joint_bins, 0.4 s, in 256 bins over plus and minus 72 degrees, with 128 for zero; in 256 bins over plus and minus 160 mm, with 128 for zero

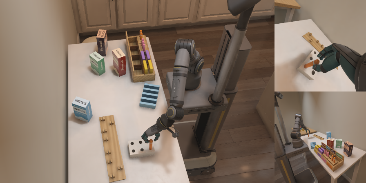R joints -43 29 24 101 -61 51 101, 355 385 126, 0 0 -100, 100 2 0, 28, tips 12 19 104, 18 60 105, 4 59 105. Torso joints 576. Base. Camera 534 1112 1373, -9 -64 -76, -99 14 1

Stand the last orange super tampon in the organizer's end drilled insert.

127 129 127 128 127 127 130 88 128 128 128 128 128 128 128 128 128 128 128 128 128
